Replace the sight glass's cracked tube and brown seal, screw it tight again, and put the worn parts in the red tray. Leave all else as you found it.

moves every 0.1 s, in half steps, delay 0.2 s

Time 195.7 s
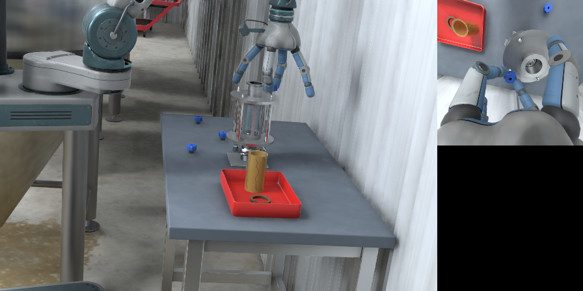C518 R544591651500600500540500592021t500480656i598500656m500520657r402500656e477505632

R500506500
R500508500
R500510500
hold
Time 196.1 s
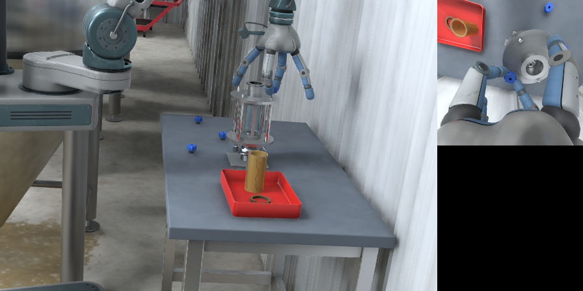C518 R544592651500600500540500592021t500480656i598500656m500520657r402500656e478505632

R498502500
R498500500
hold
hold
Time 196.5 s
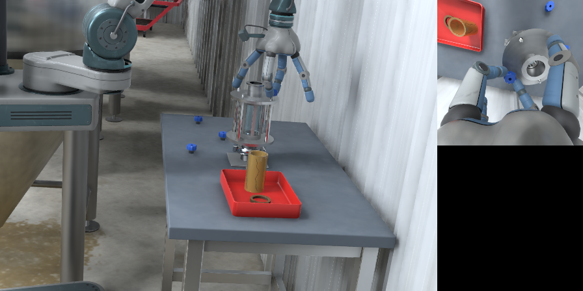C518 R544594651500600500540500592023t500479657i598500656m500521657r402500656e478506632

Rt500504498m500493497
Rt500501500m500501500
Rt500498500m500502500
Rt500496500m500504500
Rt500493500i508500496m500506500r492500496
Rt500493500i515500492m500506500r485500491
Ri515500491r485500491
Rt500498501i514500490r486500490
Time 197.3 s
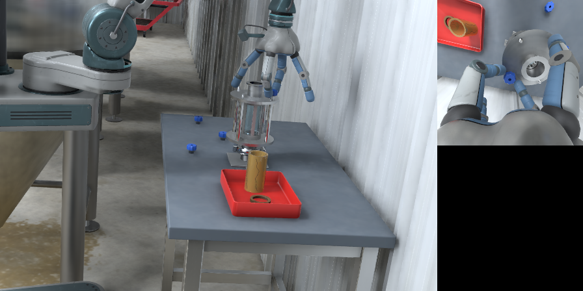C518 R544594651500600500540500592035t500473657i605500652m500527657r396500653e478506632

R503498496502506502500i512500490r487500490
R511496491503514506500i510500492r490500492
R519498487503522510500i506500496
R523500491505526509500i503500497r497500497
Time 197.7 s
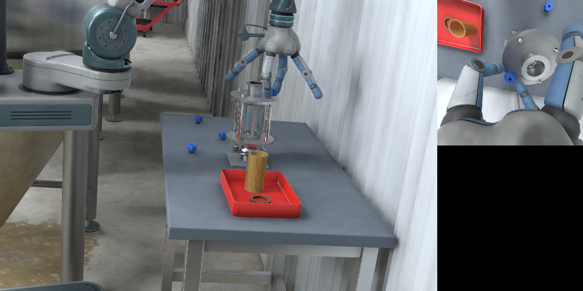C518 R544593651499600501544500590039t500471658i621500641m500529657r379500641e479506631

R528500500507526507500e535524491
R532500510507526507500
R516500518505520507500
R485502524503510504500
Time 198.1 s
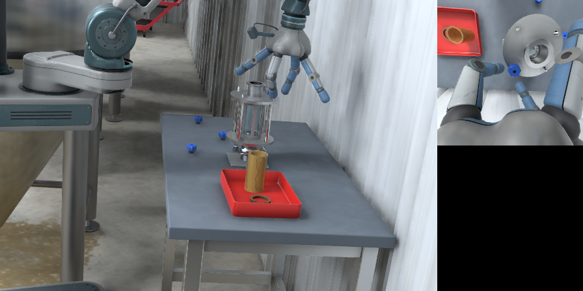C518 R550593650493600506560500580039t500471658i624500638m500529657r376500638e487511631

R463500529
R459498540
R456500522
R446502475t500505498
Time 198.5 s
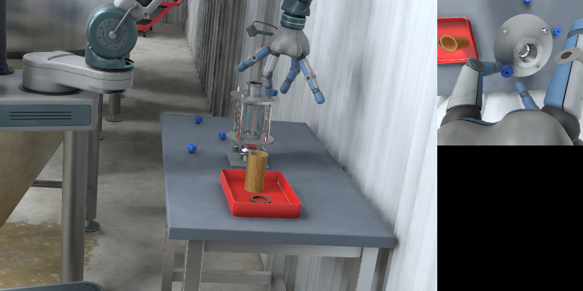C518 R545593655491599507564500577043t500467659i624500638m500529657r376500638e484509632

R460500441
R499498450t500501500
R532502468t500499500
R541502460m500496499
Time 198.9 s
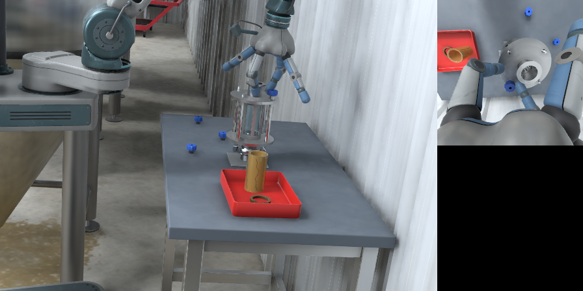C518 R538593650492599507563499578043t500471657i624500638m500533658r376500638e478505628

R543502476t500499500m500493499
R554500525m500491498
R540502559
R501502552m500499499
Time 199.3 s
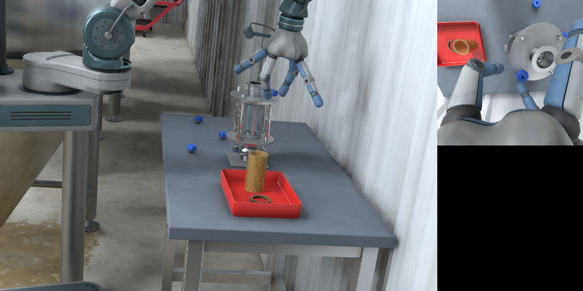C518 R548593647491599508564500577040t500470657i624500638m500530658r376500638e486510628

R468498532m500501500
R459498538
R457500524t500504499
R447500477t500505499
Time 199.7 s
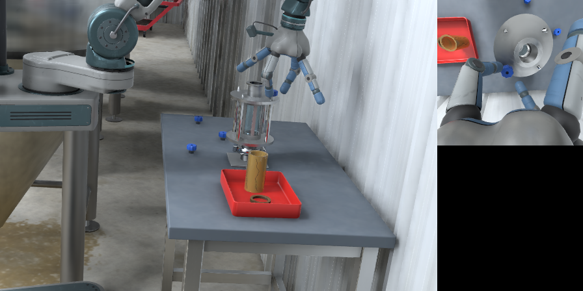C518 R545593655492599507564500577043t500467658i624500638m500529657r376500638e484509632

R460498441
R499498446t500501500
R532502466t500499500
R543502460
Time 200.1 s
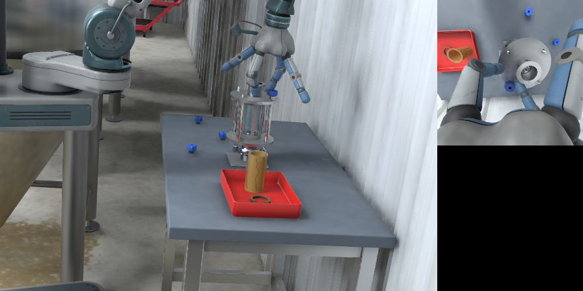C518 R538593650492599507563499578043t500472657i624500638m500533658r376500638e478505628

R543502476m500493498
R554500525m500491498
R540502559
R501502552m500499500e505504520
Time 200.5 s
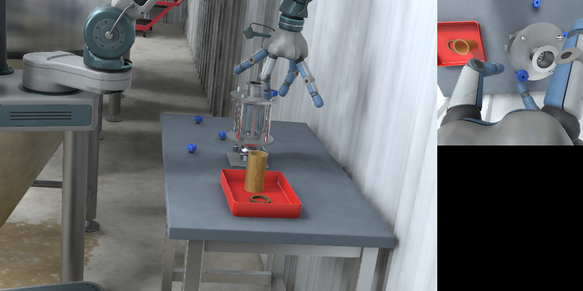C518 R548593647491599507564500577040t500470657i624500638m500530657r376500638e486510629

R468498532m500501500
R458498536
R455500524t500504499
R447500477t500505499
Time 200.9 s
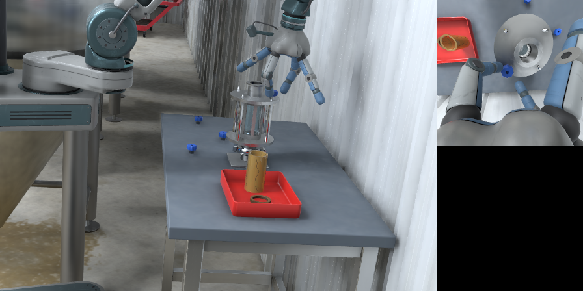C518 R545593655492599507564500577043t500467658i624500638m500529657r376500638e485509632

R460498441
R499498448t500500501
R532502468t500499500
R543504460
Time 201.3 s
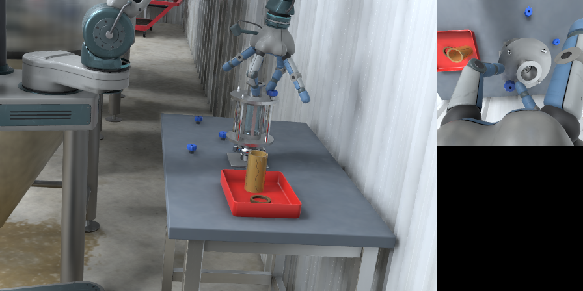C518 R538593650492599507563499578043t500471658i624500638m500533658r376500638e478505628

R543502476m500493499
R552500525m500491498
R540502559m500495499
R501502552m500500499
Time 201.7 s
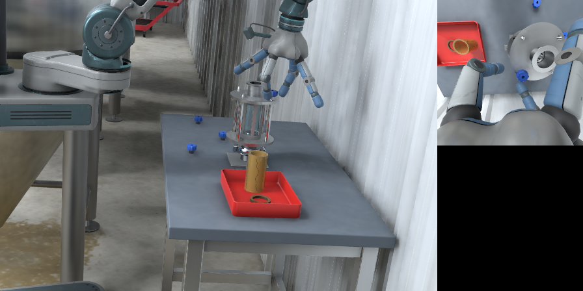C518 R548593647491599507564500577040t500471657i624500638m500529658r376500638e486510628

R468498532m500501500
R457498538
R457500524t500504499
R447500477t500505499
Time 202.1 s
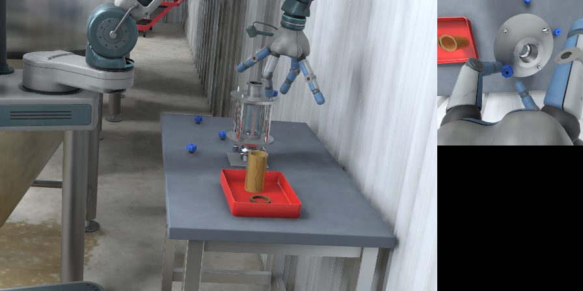C518 R545593655492599507564500577043t500467658i624500638m500529657r376500638e484509632

R460498441
R499498446t500500501
R532502466t500499500
R543504460
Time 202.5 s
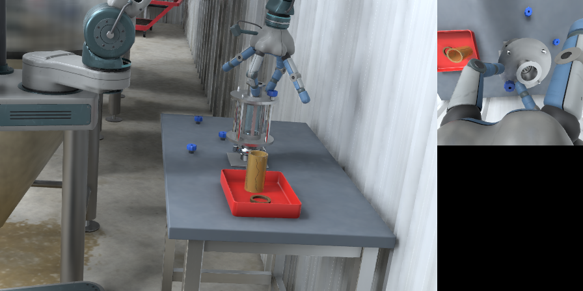C518 R538593650492599507563499578043t500471658i624500638m500533658r376500638e478505628

R543502476m500493498
R554500525m500491497
R540500559m500495498
R501502552m500499500
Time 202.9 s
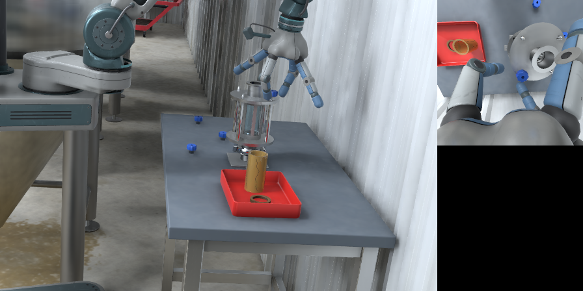C518 R548593647491599507564500577040t500471657i624500638m500530657r376500638e486510629

R468498532m500501501e477488507
R459498538
R457500524t500504499
R447502477t500505499
